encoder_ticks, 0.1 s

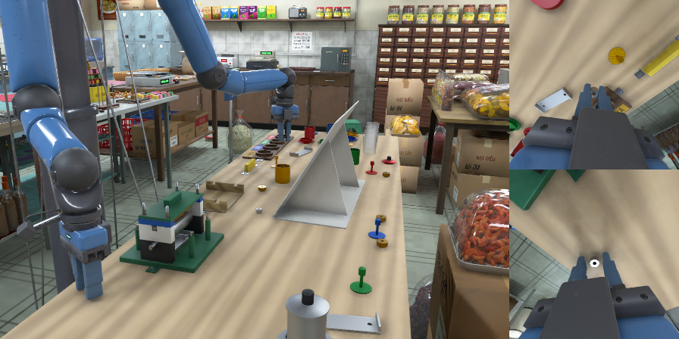R joints 24 -4 88 0 -84 -99, 375 -349 836, 0 0 -100, 97 -26 0, 32. L joints 70 19 73 0 -92 -115, 245 659 915, 0 0 -100, -71 -70 0, 15. Torso joints 829. Base. Camera 1010 -815 1273, -50 82 -28, 85 52 1
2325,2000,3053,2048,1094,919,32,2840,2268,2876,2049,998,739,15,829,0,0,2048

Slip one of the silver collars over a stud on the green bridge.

2325,2000,3053,2048,1095,920,0,2840,2269,2876,2049,998,739,0,829,0,0,2048
